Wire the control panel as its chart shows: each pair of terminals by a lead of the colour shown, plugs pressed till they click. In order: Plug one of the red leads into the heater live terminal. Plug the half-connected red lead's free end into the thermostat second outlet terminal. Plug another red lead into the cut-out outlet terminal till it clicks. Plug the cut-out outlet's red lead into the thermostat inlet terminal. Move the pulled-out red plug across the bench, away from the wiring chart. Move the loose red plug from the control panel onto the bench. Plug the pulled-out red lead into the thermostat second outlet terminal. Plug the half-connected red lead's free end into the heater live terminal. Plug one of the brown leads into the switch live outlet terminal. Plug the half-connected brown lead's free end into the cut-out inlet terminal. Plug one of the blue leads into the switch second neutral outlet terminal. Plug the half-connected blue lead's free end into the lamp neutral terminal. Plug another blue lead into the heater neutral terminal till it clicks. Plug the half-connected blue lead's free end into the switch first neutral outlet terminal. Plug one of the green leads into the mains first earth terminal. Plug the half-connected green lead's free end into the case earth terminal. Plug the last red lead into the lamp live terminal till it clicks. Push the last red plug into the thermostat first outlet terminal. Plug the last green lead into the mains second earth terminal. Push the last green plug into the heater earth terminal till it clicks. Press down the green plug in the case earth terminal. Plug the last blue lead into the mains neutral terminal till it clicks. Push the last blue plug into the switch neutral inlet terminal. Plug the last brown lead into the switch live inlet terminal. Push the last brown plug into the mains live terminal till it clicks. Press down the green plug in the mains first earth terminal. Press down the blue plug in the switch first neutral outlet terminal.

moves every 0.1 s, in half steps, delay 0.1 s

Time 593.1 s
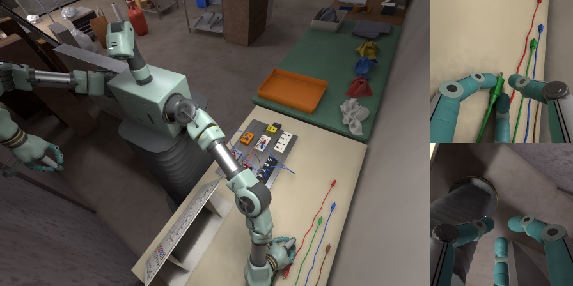C553 R344639338500600500414500551023t500481646i517509647m483510647e305580397 L558735288569552550542415531020t500519647i516493646m484493646e518654309

Li487506493m513506493
L498496502i488502494m511502494
Li488500495m510500496
hold
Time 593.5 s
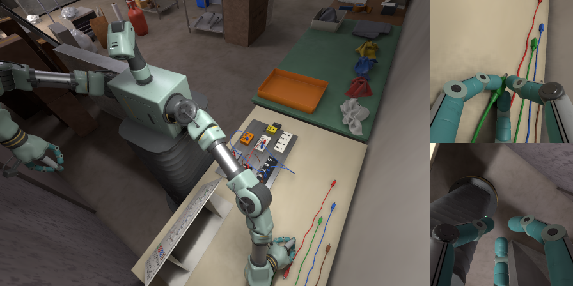C553 R344639337500600500414500551023t500481646i517509647m483510647e305581397 L559735288569552550542415531010t500515647i512498644m488497644e518654309

hold
hold
hold
hold
hold
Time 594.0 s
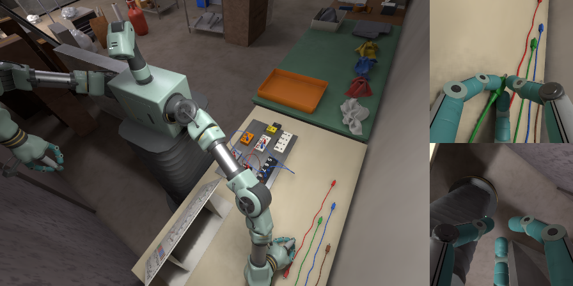C553 R344639338500600500414500551023t500481646i517509647m483510647e305581397 L558735288569552550542415531010t500515647i512498644m489496644e517654308

hold
L498496502
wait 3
Li488502496m512504496
Li483505490m516507490
hold
Lm516505490
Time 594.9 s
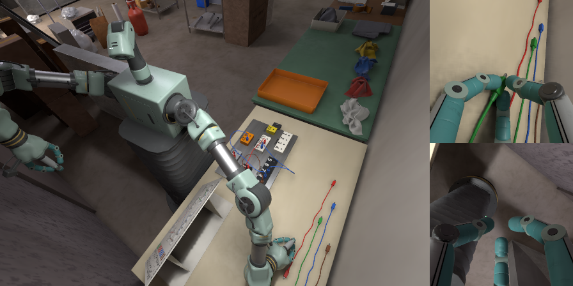C553 R344639338500600500414500551023t500481646i517509647m483510647e305581397 L558735288569552550542415531009t500515647i512500644m489498644e517654308

Li483501491m515502492
Lt500501499
hold
hold
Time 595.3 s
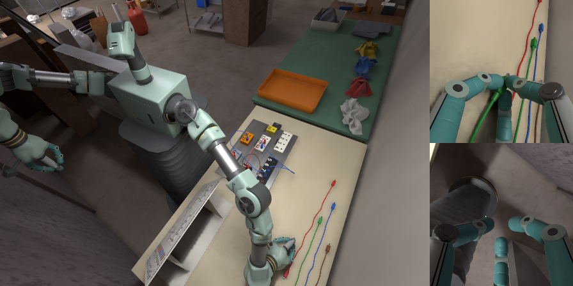C553 R344639338500600500414500551023t500481646i517509647m483510647e305581397 L558735288569552550542415531009t500515647i512501643m489499643e517654308

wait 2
L500484502
L500468502
L500446504
L500428504
